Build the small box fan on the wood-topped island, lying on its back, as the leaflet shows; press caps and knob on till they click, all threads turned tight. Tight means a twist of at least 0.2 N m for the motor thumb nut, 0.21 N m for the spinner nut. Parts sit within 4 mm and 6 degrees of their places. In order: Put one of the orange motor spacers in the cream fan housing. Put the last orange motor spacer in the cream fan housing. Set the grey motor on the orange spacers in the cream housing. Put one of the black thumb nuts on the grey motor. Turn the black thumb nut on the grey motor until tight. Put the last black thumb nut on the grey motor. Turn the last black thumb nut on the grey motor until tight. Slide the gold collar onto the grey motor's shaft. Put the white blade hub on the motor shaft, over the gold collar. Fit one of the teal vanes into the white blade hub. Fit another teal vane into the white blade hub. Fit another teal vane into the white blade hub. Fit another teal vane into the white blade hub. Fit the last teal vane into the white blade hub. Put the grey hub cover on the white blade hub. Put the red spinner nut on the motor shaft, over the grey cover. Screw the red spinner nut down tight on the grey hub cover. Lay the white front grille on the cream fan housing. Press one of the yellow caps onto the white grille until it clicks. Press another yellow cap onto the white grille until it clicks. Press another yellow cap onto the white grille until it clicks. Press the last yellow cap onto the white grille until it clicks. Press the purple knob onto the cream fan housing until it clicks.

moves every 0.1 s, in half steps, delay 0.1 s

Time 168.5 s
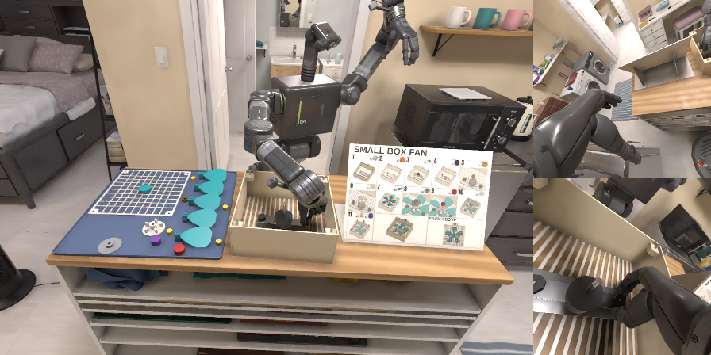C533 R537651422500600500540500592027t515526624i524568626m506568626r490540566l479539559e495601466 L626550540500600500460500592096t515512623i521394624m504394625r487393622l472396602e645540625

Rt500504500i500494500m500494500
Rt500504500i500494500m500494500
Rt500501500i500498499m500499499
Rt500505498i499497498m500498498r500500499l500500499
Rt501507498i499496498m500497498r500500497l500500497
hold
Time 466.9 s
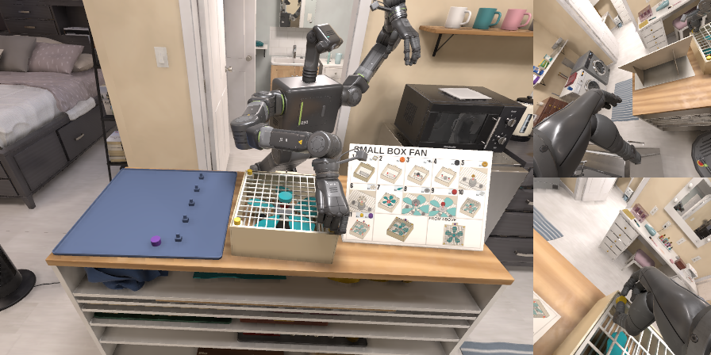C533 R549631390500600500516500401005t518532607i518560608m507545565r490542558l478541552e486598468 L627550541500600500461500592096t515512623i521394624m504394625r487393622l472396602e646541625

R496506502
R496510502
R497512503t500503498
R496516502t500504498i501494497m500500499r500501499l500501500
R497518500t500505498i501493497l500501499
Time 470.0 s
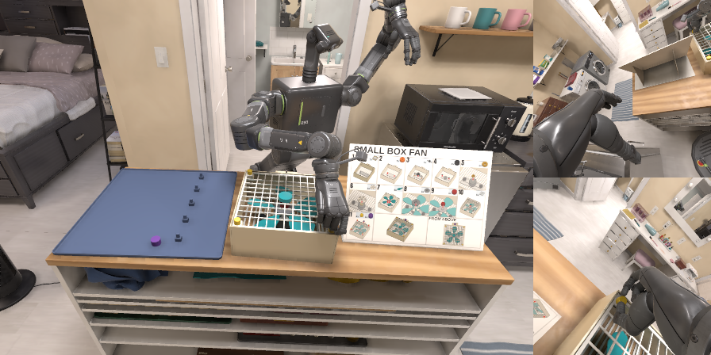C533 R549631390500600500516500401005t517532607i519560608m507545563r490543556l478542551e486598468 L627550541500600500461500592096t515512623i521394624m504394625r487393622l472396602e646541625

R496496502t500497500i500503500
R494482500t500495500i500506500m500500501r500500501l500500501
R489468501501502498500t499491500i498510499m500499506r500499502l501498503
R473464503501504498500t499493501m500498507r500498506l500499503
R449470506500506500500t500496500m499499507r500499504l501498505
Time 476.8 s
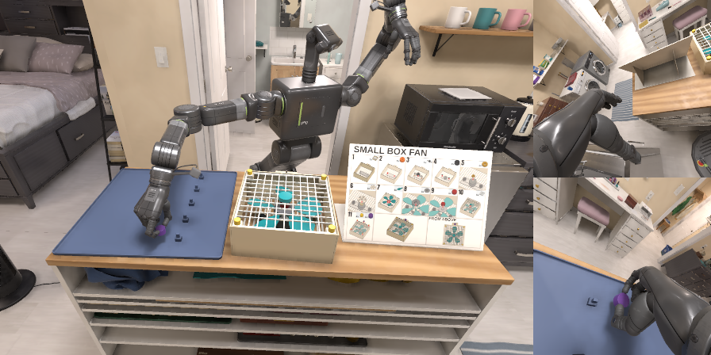C533 R429647404499600500473500404013t518527607i518565608m507545563r490542557l478541552e428603506 L627550541500600500461500592096t515512623i521394624m504394625r487393622l472396602e646542625

R605446574501448498500
R611448576501446498500
R611450576501446498500
R616448577501446498500
R616448577501446498500
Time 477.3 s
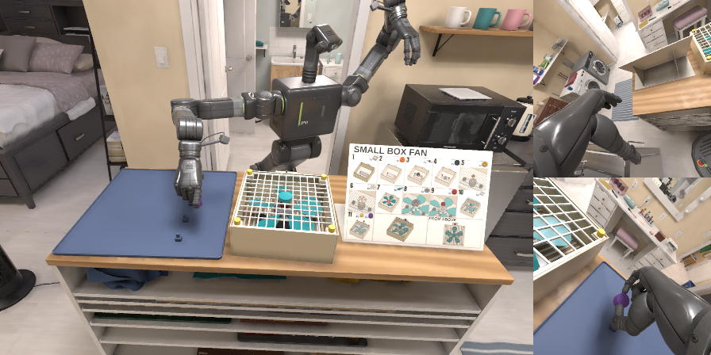C533 R456634421499600500515500401013t518527607i518565608m507545563r490542556l478542551e423600517 L627550541500600500461500592096t515512623i521394624m504394625r487393622l472396602e646541625

R614450579501446498500
R616458580503444497500
R619468580503444497500
R620480581501444498500
R622486583501442498500
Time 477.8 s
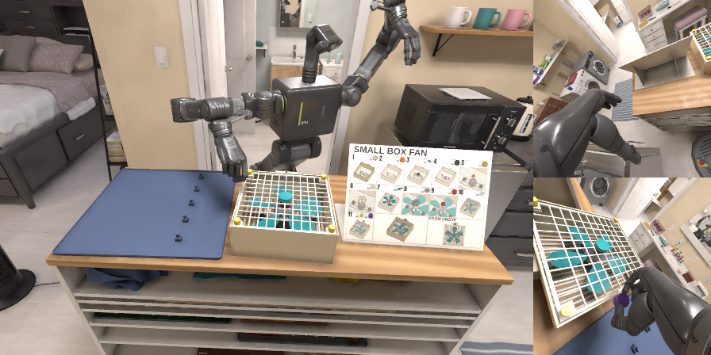C533 R484624440500600500556500417013t518527607i518565608m507545563r490542556l478542551e422599518 L627550541500600500461500592096t515512623i521394624m504394625r487393622l472396602e646541625

R622490583501442498500
R619490580501444498500e533502438
R610492575501448498500e534496437 Le508502499
R594496566501454498500
R574512552501464498500
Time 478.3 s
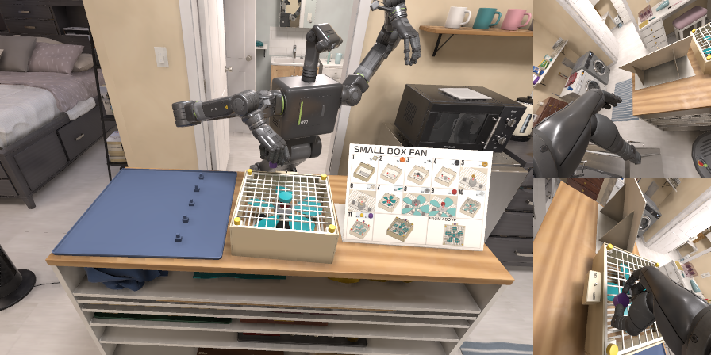C533 R513621458499600500587500450013t518527607i518565608m507545563r490542556l478542551e427600509 L627550541500600500461500592096t515512623i521394624m504394625r487393622l472396602e646541625

R553526536501474498500
R528536522501486498500
R509536511501494498500
R499524504
hold
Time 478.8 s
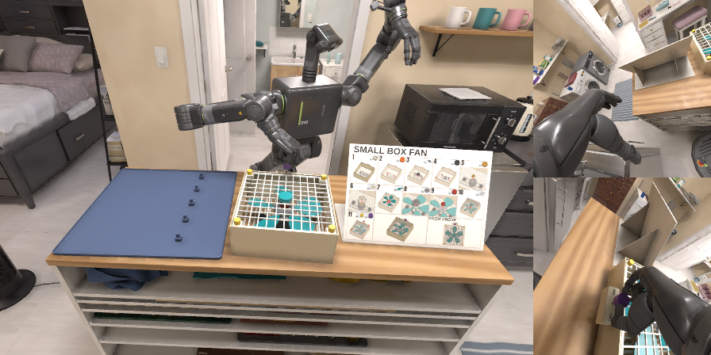C533 R523628464499600500594501465013t518527607i518565608m507545563r490542556l478542551e430600503 L627550541500600500461500592096t515512623i521394624m504394625r487393622l472396602e646541625

hold
hold
R497500500
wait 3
R497502503
R497506503
R497508503
R497510500
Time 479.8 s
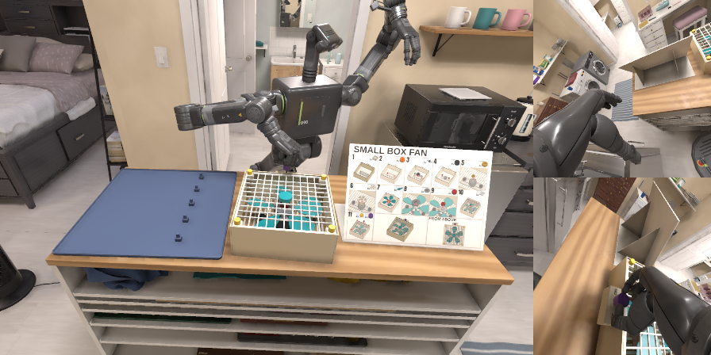C533 R523629465500600500593500465013t518527607i518565608m507545563r490542556l478542551e430600503 L627550541500600500461500592096t515512623i521394624m504394625r487393622l472396602e646541625

R497508500
R497510500
R496510502
R496510502
R496510502
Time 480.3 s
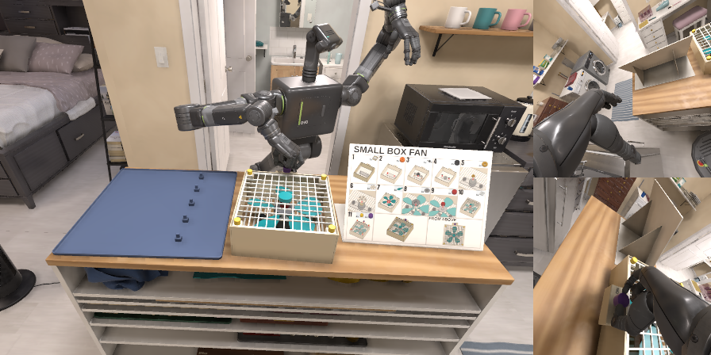C533 R523631464500600500593500465013t518527607i518565608m507545563r490542556l478542551e430601503 L627550541500600500461500592096t515512623i521394624m504394625r487393622l472396602e646541625

R497510500
R497510500
Rt499509496r500501500
R497504500
hold
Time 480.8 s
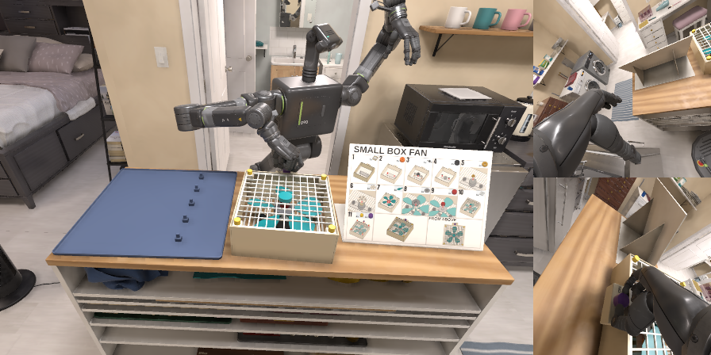C533 R523633465500600500594500465013t518527607i518565608m507545563r490543556l478542551e429601504 L627550541500600500461500592096t515512623i521394624m504394625r487393622l472396602e646541625

hold
R497502500t500514494i502485493
R497506500t500515493i503484492
R497510500i503483491
R497512500
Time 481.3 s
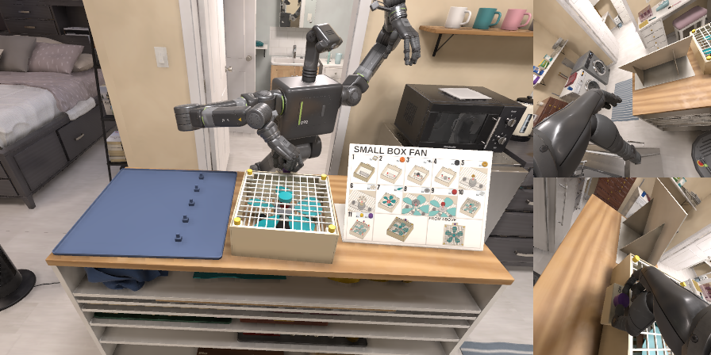C533 R523633465500600500593500465013t517527607i518565608m507545563r490543556l478542551e429601504 L627550541500600500461500592096t515512623i521394624m504394625r487393622l472396602e646541625

R497516500
R497520500
R497522500
R497526500t502516493
R497526500
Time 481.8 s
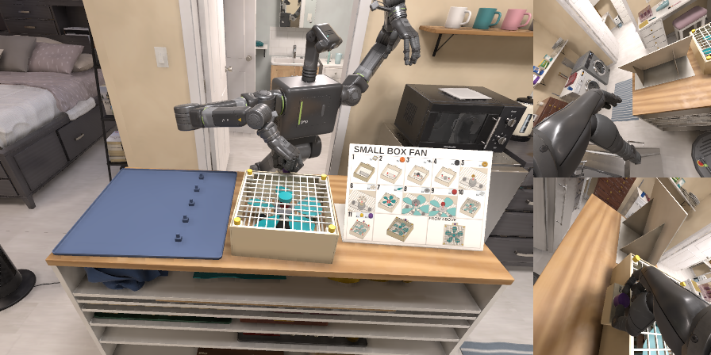C533 R523634465500600499593499464012t517528605i518564607m507545563r490543556l478542551e429601504 L627550541500600500461500592096t515512623i521394624m504394625r487393622l472396602e646541624

R497500500500500500500t502515495i503485493
Rt501511497i502488496
Rt501508498i502491497m500500501l501499501
R497502500t501505499i501494498m500500502r500499502l501499502
Rt500502500i500496499m500499504r500499503l501499503
